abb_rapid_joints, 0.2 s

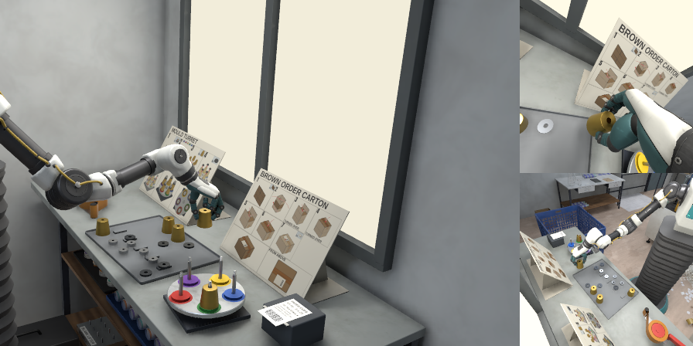R joints 23 33 75 9 -69 37, 520 -538 154, 0 0 -100, 73 -68 0, 34, tips 15 22 124, 24 71 125, 5 70 125, -10 41 57, -21 41 52. Torso joints 438. Base. Camera -797 -1441 827, 83 46 -31, 50 -86 7
MoveAbsJ [22.7,32.7,74.9,9.1,-69.0,36.8], vmax, fine, tool0;
g_MoveTo 33.7;
Set_thumb [15.2,22.0,124.3];
Set_index [23.5,71.3,125.2];
Set_middle [5.2,70.1,125.3];
Set_ring [-9.6,41.1,56.8];
Set_little [-21.4,40.9,51.8];
Set_torso [437.5];
Set_base [0.0,0.0,0.0];

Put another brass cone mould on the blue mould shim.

MoveAbsJ [19.0,40.1,79.3,13.2,-73.1,44.2], vmax, fine, tool0;
g_MoveTo 18.6;
Set_thumb [19.0,57.8,111.1];
Set_index [21.1,51.6,119.4];
Set_middle [5.2,51.8,118.0];
Set_ring [-10.4,41.8,56.3];
Set_little [-21.0,40.7,52.0];
Set_base [0.0,0.1,0.0];
